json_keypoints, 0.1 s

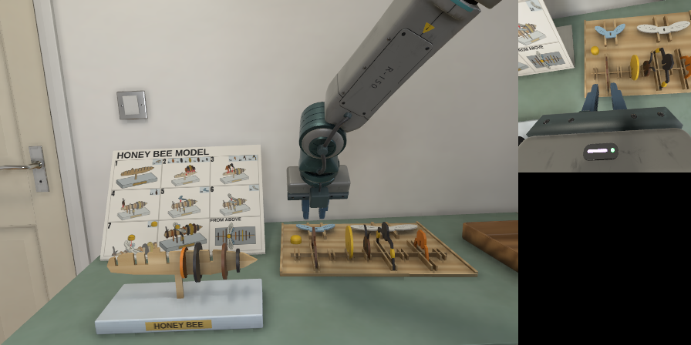R 685 153 146, 61 -4 -79, -7 -100 0, 22. Base. Camera 45 264 355, 98 0 -18, -1 -100 -4
{"arm": {"points": [611.3, 158.1, 241.2, 686.1, 174.1, 146.3, 683.3, 132.4, 146.3]}, "base": [0.0, 0.0, 0.000]}

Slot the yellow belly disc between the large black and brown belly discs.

{"arm": {"points": [637.0, 112.2, 234.0, 712.1, 126.9, 139.2, 708.5, 85.2, 139.2]}, "base": [0.1, 0.0, 0.000]}
